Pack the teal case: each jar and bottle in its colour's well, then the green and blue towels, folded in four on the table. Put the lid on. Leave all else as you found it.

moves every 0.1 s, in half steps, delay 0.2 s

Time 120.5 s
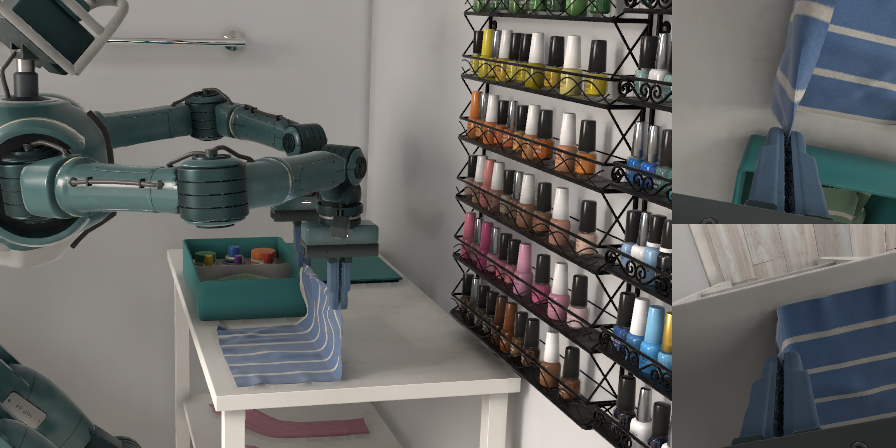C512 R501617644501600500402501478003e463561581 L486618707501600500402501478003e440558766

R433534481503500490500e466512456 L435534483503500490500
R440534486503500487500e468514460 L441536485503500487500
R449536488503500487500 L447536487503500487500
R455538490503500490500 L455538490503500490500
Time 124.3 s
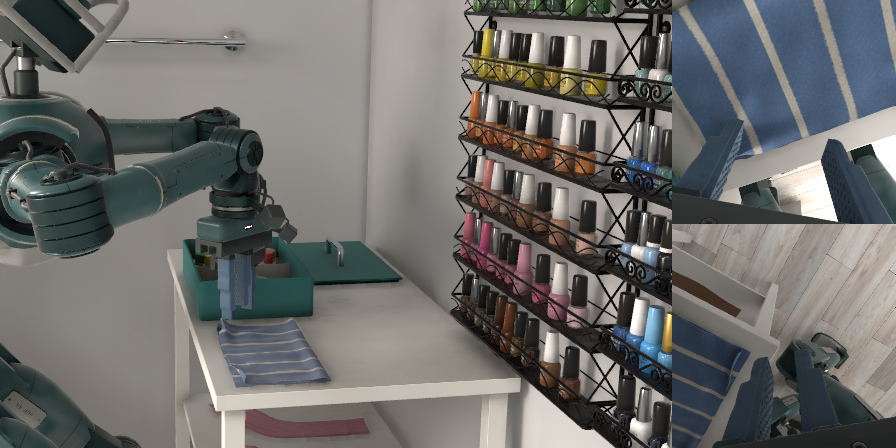C512 R467606610500600501445501417018e425563548 L463632681500600500467500406060e445565754

R501500498498498499500 L531498473498448499500
L529498472500450500500
R500502500500500500500 L534500469500462500500
L536502467500478500500
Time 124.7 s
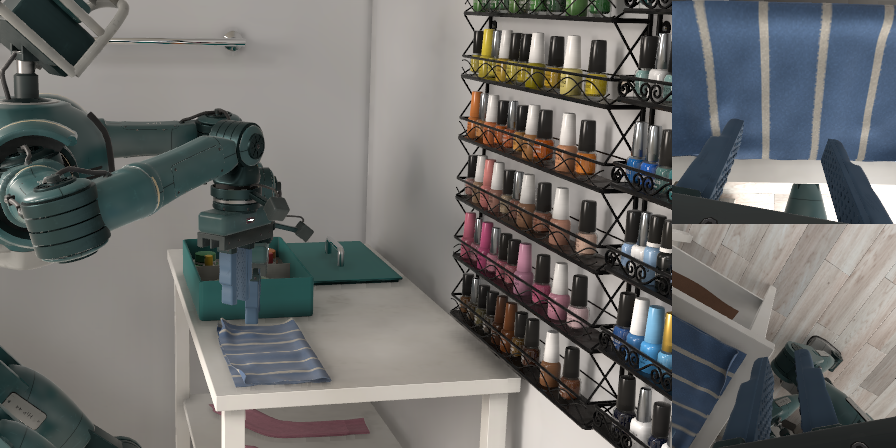C512 R467604608500600500447500415018e424565548 L469632675500600500507500400060e447565748

L523502477
hold
hold
hold
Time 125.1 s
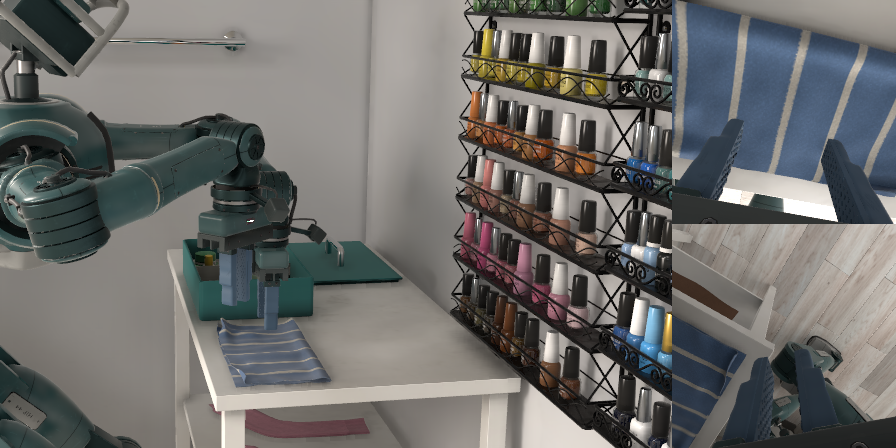C512 R467605608500600500447500415018e424565548 L475632669499600500522500402060e448567739

L502520501
L502542501
L500550500
L498544499
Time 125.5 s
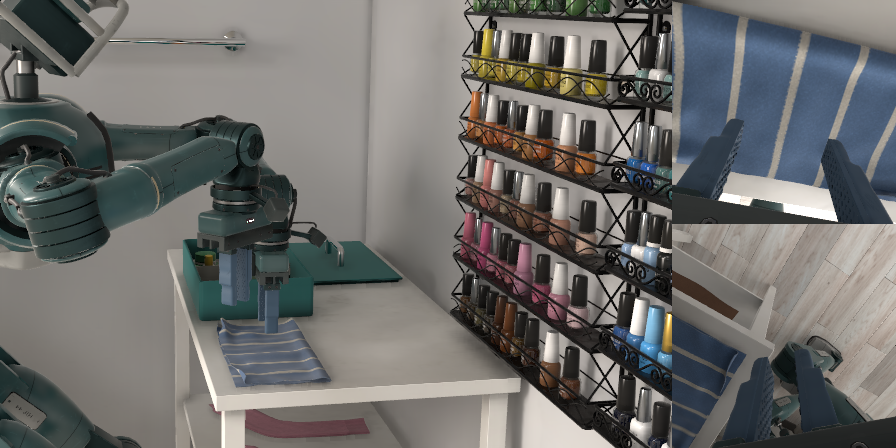C512 R467605608500600500447500415018e424565548 L475635670500600500522500402060e448568739

L497536500
L500528500e498510499
L502514501e501498496
R500500500 L500504500e500496500
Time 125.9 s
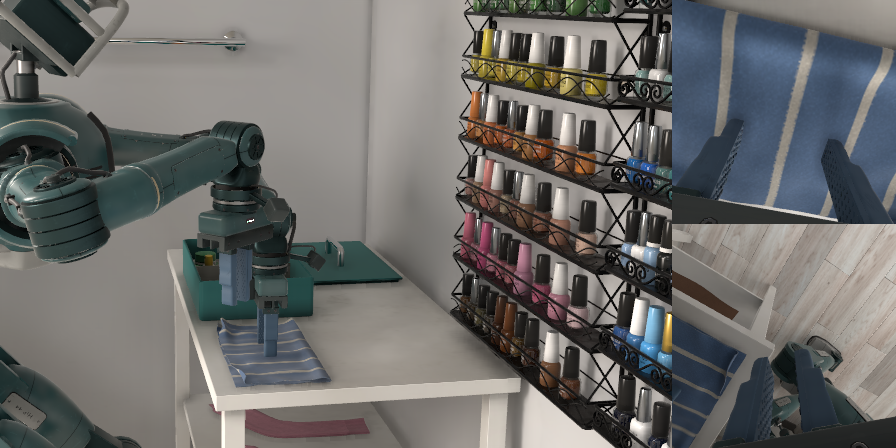C512 R467605608500600500447500415018e424565548 L475644670500600500521500402060e448573739

Le500502500
hold
L500502500500500500490
L500504500500500500490
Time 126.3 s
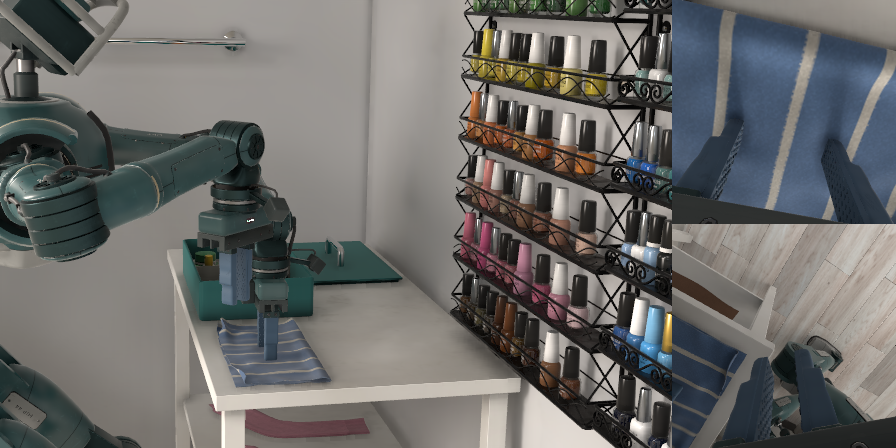C512 R467604608500600500447500415018e424564548 L475645670500600500521500402060e448573738

L500504500500500500490
L500506500500500500490
L500508500500500500490
L499508502500500500490
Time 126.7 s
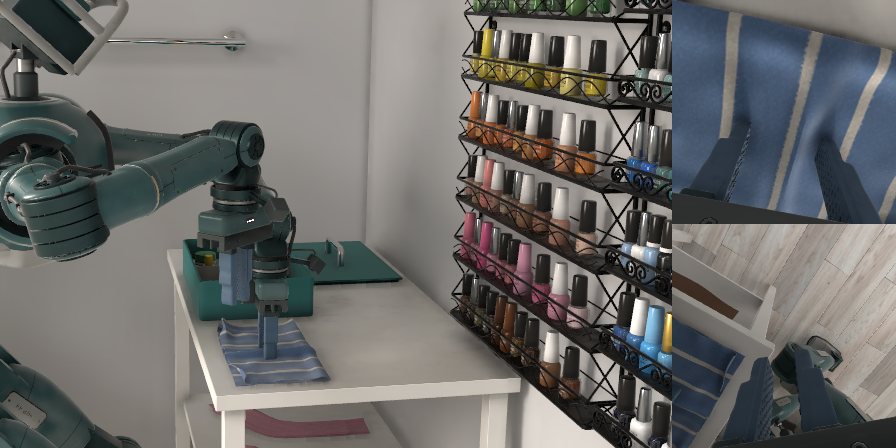C512 R467605608500600500447500415018e424564548 L475645670500600500521500402046e448573738

L499508502500500500490
L499508502500500500490
L499508502499500502490
L499506502499500502490
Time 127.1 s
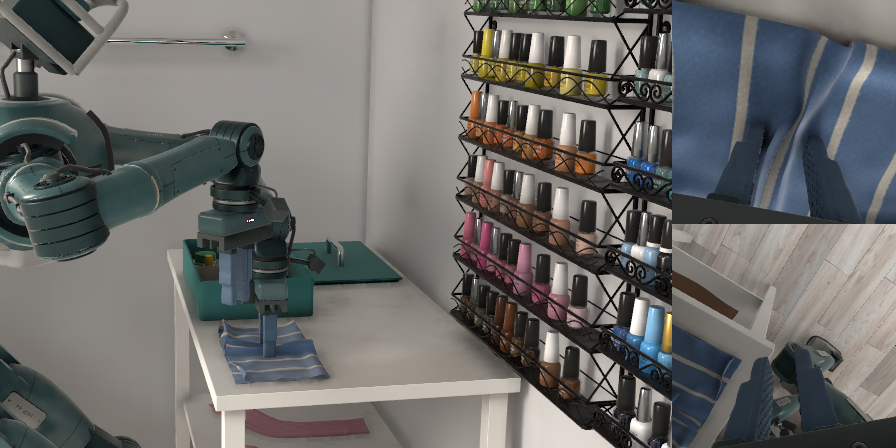C512 R467605608500600500447500415018e424564548 L475645670501600500521500402027e448573738

L499504502500500500490
L499504502500500500493
L499502502502500501494
hold
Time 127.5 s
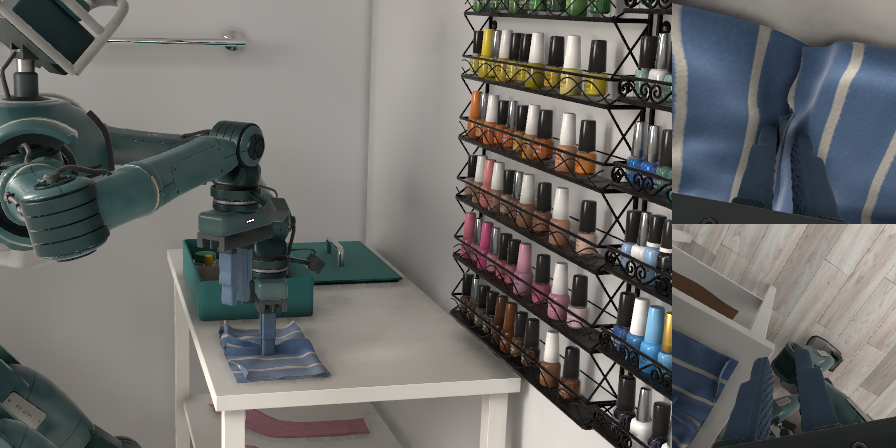C512 R467605608500600500447500415018e424564548 L475645670501600499521499402009e448573738

hold
L500502500
L501498498
L502476491
L503448482
L505422474
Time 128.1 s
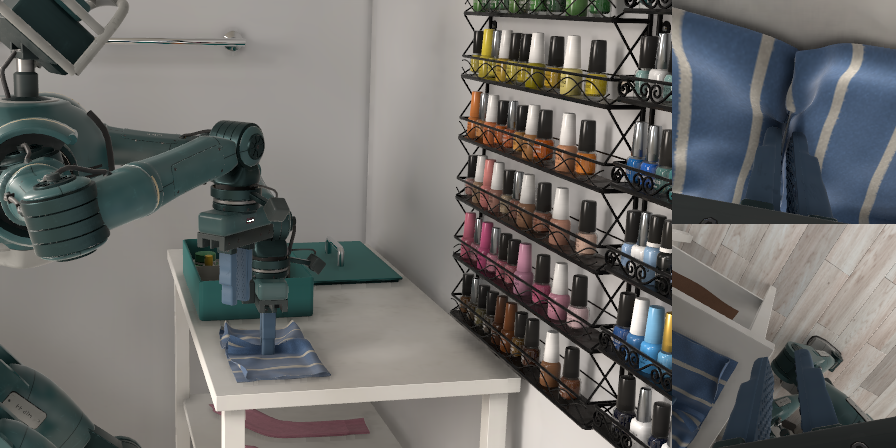C512 R467605608500600500447500415018e424564548 L475644670500600500521500402006e448573738

L507410468500500500490
L509402466e499446469
L507404465
L507402465
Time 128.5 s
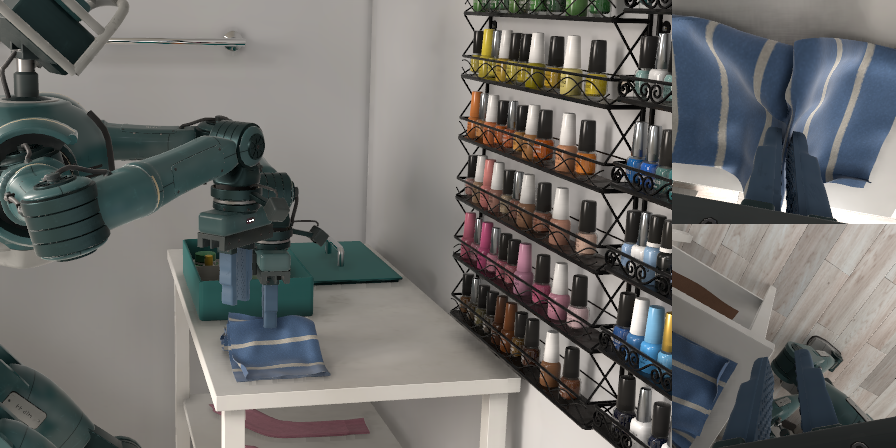C512 R468605608500600500447500415018e424564548 L476629664500600500521500402005e448566734

L507412468
L506444479496500499500
L501490493494500498500
L497534513491500498500
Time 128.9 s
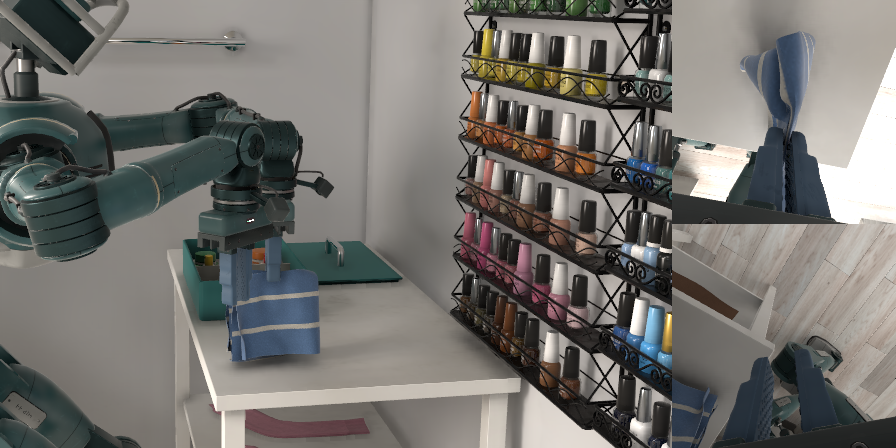C512 R467605608500600500447500415018e424564548 L478608657500600500521500402005e447556726

L494564531490500497500e506532558
L492570547487500497500e502536580
L487564556486500499500e497536586
L485558559487498497500
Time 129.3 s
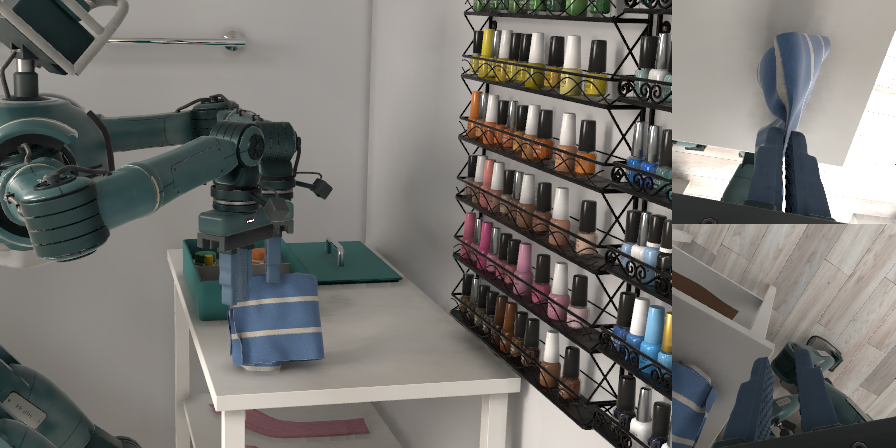C512 R467605608500600500447500415018e424564548 L477613659502600494521494402005e448559732

L485556559487500497500
L486556560487500497500
L486554560488500499500
L487548553491500498500
